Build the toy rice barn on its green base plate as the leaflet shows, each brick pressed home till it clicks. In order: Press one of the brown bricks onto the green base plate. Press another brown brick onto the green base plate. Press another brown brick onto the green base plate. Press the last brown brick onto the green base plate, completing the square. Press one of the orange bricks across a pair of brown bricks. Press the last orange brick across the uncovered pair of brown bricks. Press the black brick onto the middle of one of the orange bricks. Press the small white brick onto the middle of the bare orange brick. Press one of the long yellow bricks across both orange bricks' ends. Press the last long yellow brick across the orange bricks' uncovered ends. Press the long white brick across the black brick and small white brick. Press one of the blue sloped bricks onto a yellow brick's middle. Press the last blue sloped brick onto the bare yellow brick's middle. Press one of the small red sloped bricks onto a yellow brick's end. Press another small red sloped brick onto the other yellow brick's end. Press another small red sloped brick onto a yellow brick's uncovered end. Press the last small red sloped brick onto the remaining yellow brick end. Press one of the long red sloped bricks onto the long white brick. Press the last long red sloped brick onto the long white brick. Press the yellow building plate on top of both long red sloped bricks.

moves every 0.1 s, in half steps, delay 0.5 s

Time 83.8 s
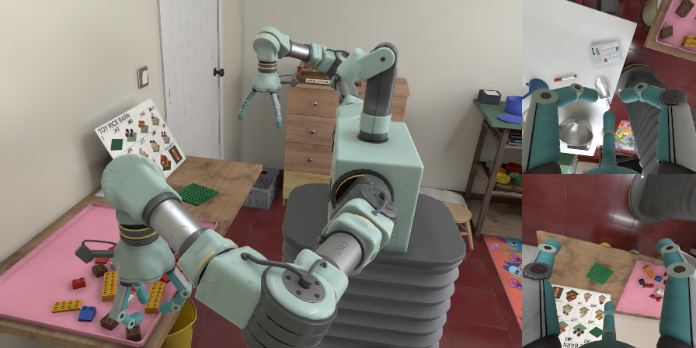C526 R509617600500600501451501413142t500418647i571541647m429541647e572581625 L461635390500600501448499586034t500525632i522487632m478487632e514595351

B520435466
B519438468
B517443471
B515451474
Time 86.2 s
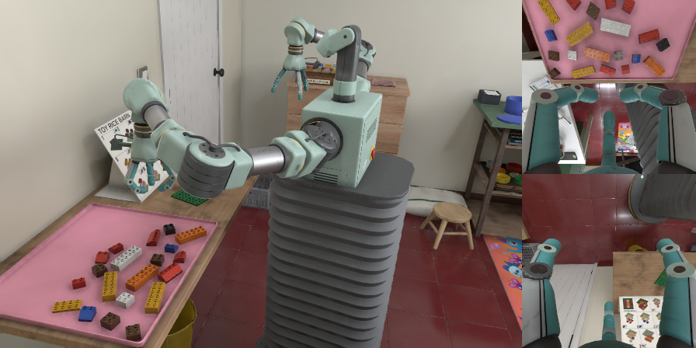C526 R537618686500600500431500428142t500418647i571541647m429541647e603580693 L438635495500600500471500596034t500525632i522487632m478487632e479595442

L430608491500474500500
L429610489500474500500
L429608489501474502500
L430600491500474503500
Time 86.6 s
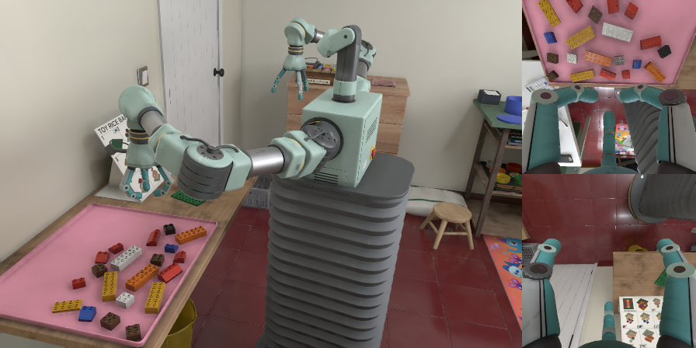C526 R537618686500600500431500428142t500418647i571541647m429541647e603580693 L433640495500600500467500594034t500525632i522487632m478487632e478597443

L430594491500474503500
L430582491500474503500
L433572491501476502500
L441560492501478502500
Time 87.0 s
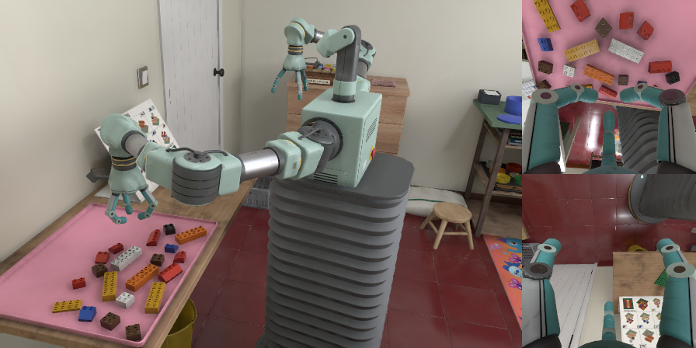C526 R536618686500600500431500428142t500418647i571541647m429541647e603580693 L421658493501600500453500588034t500525632i522487632m478487632e473603446

L452548494500482503500
L468534494500488503500
L482524496
L492512499
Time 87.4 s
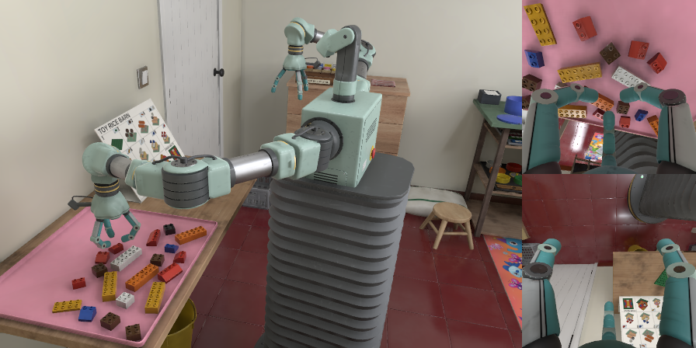C526 R537618686500600500431500428142t500418647i571541647m429541647e603580693 L409675492501600500440500580034t500525632i522487632m478487632e467609453

L499506498500498500500
hold
hold
L503498500
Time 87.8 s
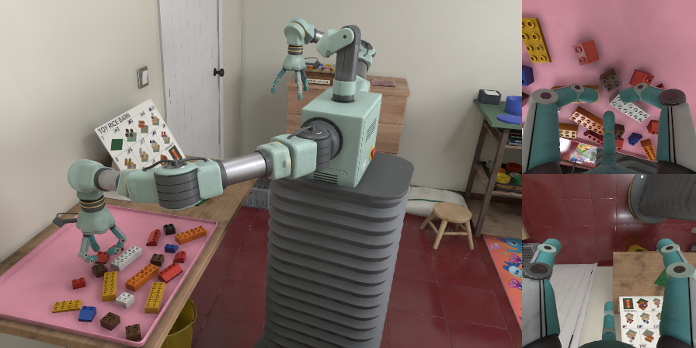C526 R536618686500600500431500428142t500418647i571541647m429541647e603581693 L399685491500600500431500573034t500525632i522487632m478487632e462614460

hold
hold
hold
L502500499
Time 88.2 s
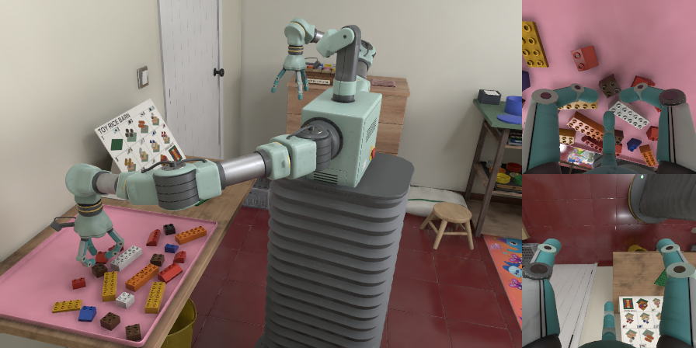C526 R537618686500600500431500428142t500418647i571541647m429541647e603581693 L398687491500600500430500572034t500525632i522487632m478487632e461615462

L502512499500502500500
L503524500
L503534500500504500500
L503536500
L503528500
L503516500t500494500i496502500m504502500
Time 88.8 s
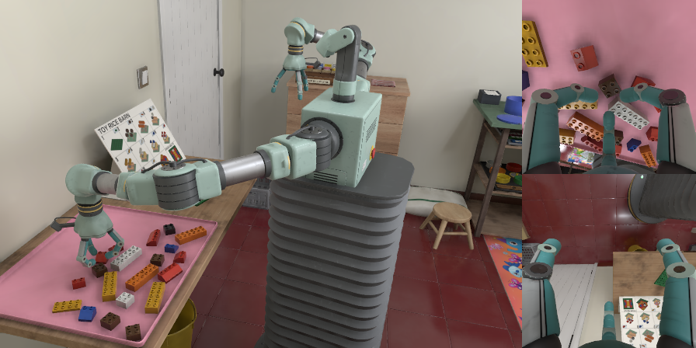C526 R537618686500600500431500428142t500418647i571541647m429541647e603581693 L398687491500600500430500572034t500525632i522487632m478487632e461615462

L503506498
Li496502500m504502500
Lt500497500i496502500m504502500
L503498500t500502500i496502500m504502500
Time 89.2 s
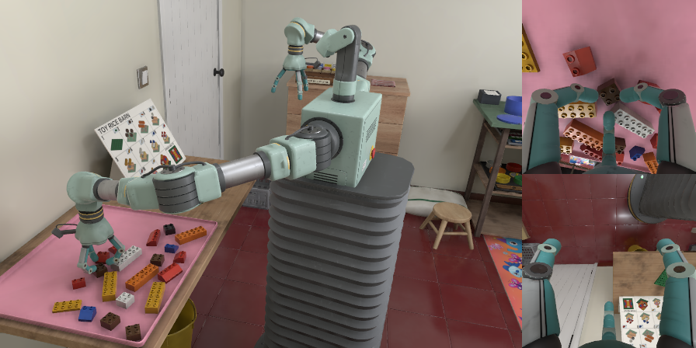C526 R537618686500600500431500428142t500418647i571541647m429541647e603581693 L398693491500600500432500573034t500525632i522487632m478487632e461617463

Li500500501m504502500
Lt500500499i498501499m501501499
Lt500496498i495503497m504502497
Lm504502497
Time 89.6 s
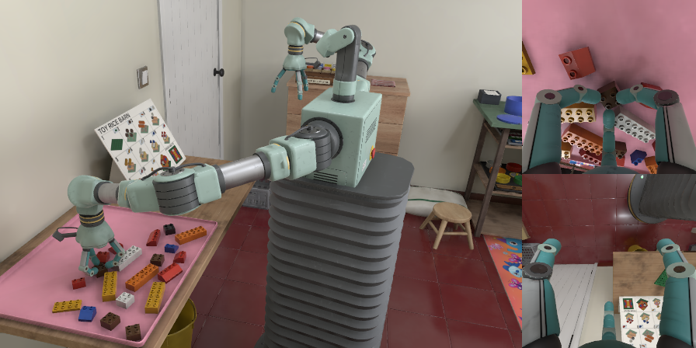C526 R537618686500600500431500428142t500418647i571541647m429541647e603581693 L398695491500600500432500573025t500520632i518489632m482489632e461619463

hold
hold
hold
L502498499
L502490499
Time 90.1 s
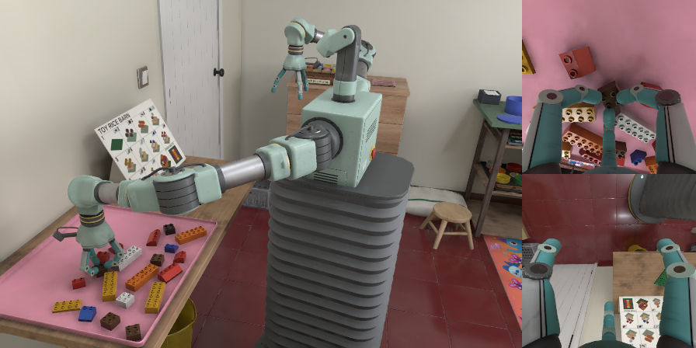C526 R537618686500600500431500428142t500418647i571541647m429541647e603581693 L398695491500600500431500573023t500520632i517490632m484491632e461619463

L503482500
L502468503
L505460509t500496498i494503497m505503497
L511456527500498500500
L519460551500496500500t500495498i493504496m507504496
L527470580500494500500
L533482606500494500500t500494497i492505495m508504495
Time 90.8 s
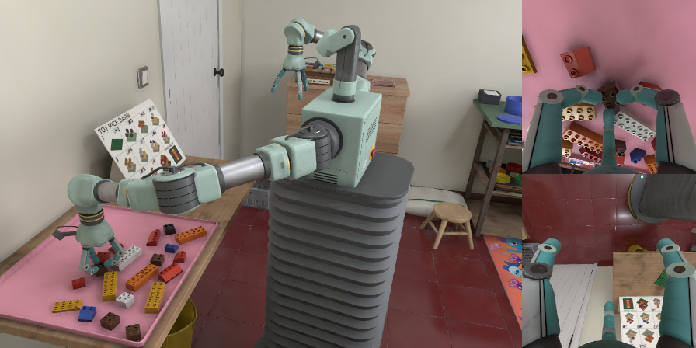C526 R537618686500600500431500428142t500418647i571541647m429541647e603581693 L398693491500600500432500573022t500520632i517490632m484491632e461618463

L537492620500492500500
L541496625500492500500
L541498625500492500500
L541498625500492500500
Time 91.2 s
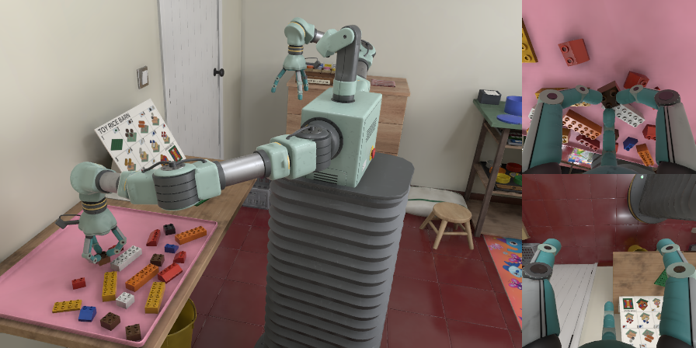C526 R537618686500600500431500428142t500418647i571541647m429541647e603581693 L399687495500600500431500572022t500520632i517490632m484491632e461615462

L541498625500492500500
L540496628500492500500
L540496628500492500500
L540496628500492500500
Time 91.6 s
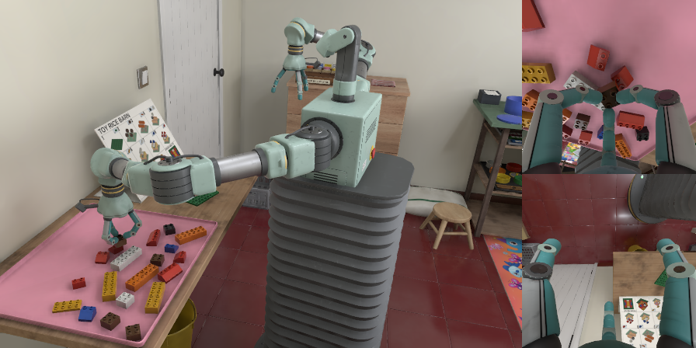C526 R537618686500600500431500428142t500418647i571541647m429541647e603581693 L406685517500600500427500569022t500520633i517491632m484491632e458615468

L541498625502492499500
L541498625503492500500
L541498625503492500500
L541498625500492500500
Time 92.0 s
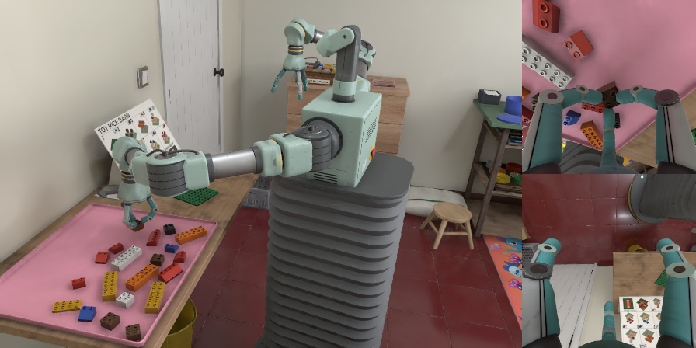C526 R537618686500600500431500428142t500418647i571541647m429541647e603581693 L413685538500600500424500565022t500520633i517491632m484491632e453616478

L539498624500492500500
L539498624500492500500
L539498624501490502500
L539498624501490502500
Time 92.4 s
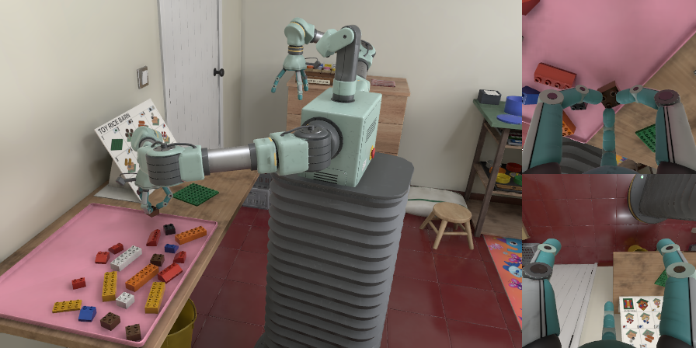C526 R537618687500600500431500428142t500418647i571541647m429541647e603581693 L420685560500600500421500561022t500520633i517491632m484491632e449617494

L539496619500492500500
L535498612500494500500
L532502594500494500500
L525510572
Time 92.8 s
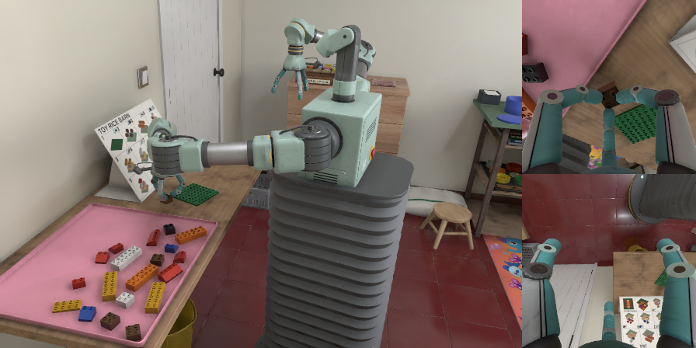C526 R537618687500600500431500428142t500418647i571541647m429541647e603581693 L427685582500600500418500558022t500520633i517491632m484491632e448619512

L516514543503496500500
L509516521
L503512508
L503508500
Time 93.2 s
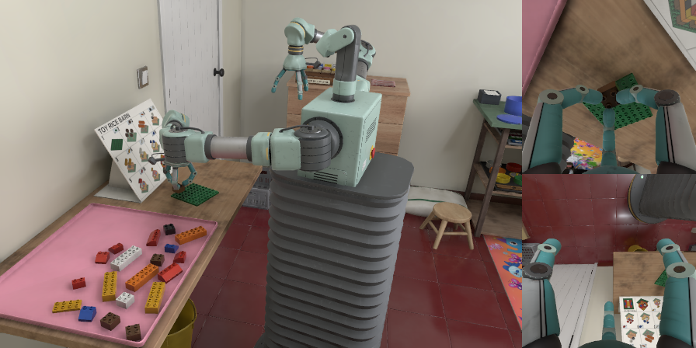C526 R537618687500600500431500428142t500418647i571541647m429541647e603580693 L434686602500600499416500554022t500520633i517491632m484491632e450619532

hold
hold
hold
hold
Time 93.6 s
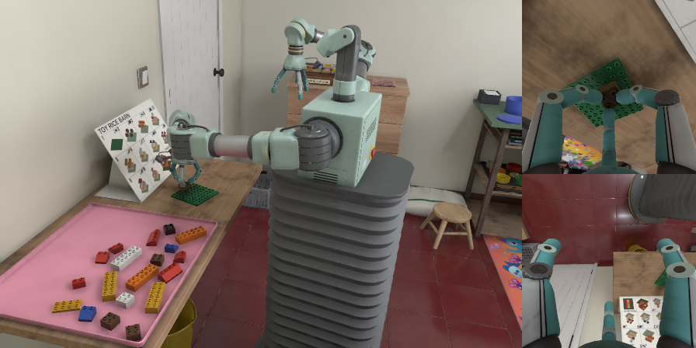C526 R537618687500600500431500428142t500418647i571541647m429541647e603580693 L436688610500600500414500552022t500520633i517491632m484491632e453621542

hold
L499498496
L498498494
L494500492
